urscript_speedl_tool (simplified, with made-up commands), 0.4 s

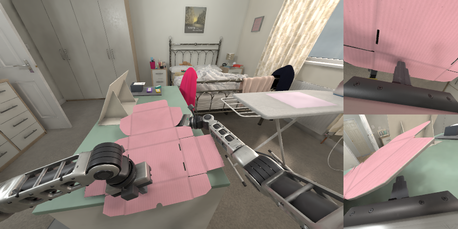R -10 388 521, -92 26 28, 29 0 96, 0. L -94 416 192, 23 96 16, 94 -26 21, 0. Base. Head -8 32. Camera 458, 0 53 85, 100 0 0

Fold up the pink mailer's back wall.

right: speedl(in_tool([0.000, 0.000, 0.000, 0.00, 0.00, 0.00]), a=5)
right: rq_move(255)
left: speedl(in_tool([0.107, -0.010, -0.013, -0.34, 0.48, -0.09]), a=5)
left: rq_move(253)
set_base([0.000, 0.000, 0.000])
set_head([0.00, 0.00])
